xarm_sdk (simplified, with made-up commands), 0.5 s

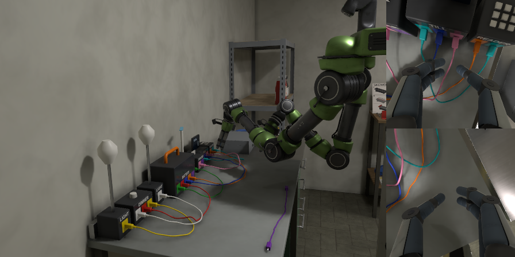R 481 -131 81, 34 -8 -94, -21 -98 0, 21, tips 0 -19 145, 12 19 146, -12 19 147. L 691 -59 89, 29 14 -95, 34 -94 -4, 21, tips 0 20 145, 12 -19 146, -12 -19 146. Base. Camera -101 1402 526, 54 -82 -20, -84 -54 -4
right.set_servo_cartesian([480.8, -130.8, 81.0, -180.0, -20.6, -12.4])
right.set_gripper_position(143)
right.move_thumb(0.0, -19.4, 145.3)
right.move_index(11.5, 19.0, 146.4)
right.move_middle(-11.5, 19.0, 146.6)
left.set_servo_cartesian([690.6, -59.1, 89.0, -177.8, -18.9, 19.2])
left.set_gripper_position(142)
left.move_thumb(0.0, 19.6, 145.3)
left.move_index(11.5, -18.6, 146.5)
left.move_middle(-11.5, -18.7, 146.3)
base.move(0.0, 0.0, 0.0)

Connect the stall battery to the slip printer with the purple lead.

right.set_servo_cartesian([480.5, -130.9, 81.0, -180.0, -20.6, -12.4])
right.move_thumb(0.0, -19.0, 145.2)
right.move_index(11.5, 19.2, 146.3)
right.move_middle(-11.5, 18.5, 146.5)
left.set_servo_cartesian([690.5, -58.9, 89.1, -177.9, -18.9, 19.2])
left.set_gripper_position(143)
left.move_thumb(0.0, 19.2, 145.0)
left.move_index(11.5, -18.1, 146.4)
left.move_middle(-11.5, -18.6, 146.3)
base.move(-22.8, 18.5, 7.2)
